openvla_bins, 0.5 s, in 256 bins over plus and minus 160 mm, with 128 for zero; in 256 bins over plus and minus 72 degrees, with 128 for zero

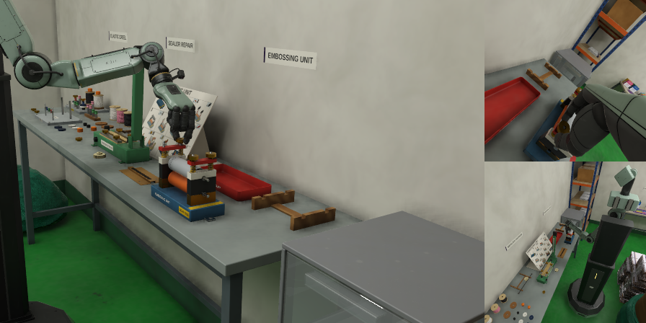R -183 -74 1574, -3 96 26, 66 21 -72, 15, tips 20 32 148, 21 78 150, 8 54 76, -13 51 68. Base. Camera 534, 3 -96 -26

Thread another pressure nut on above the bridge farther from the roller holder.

101 124 137 128 128 128 53 128 125 128 127 136 127 128 127 138 128 126 136 128 128 128
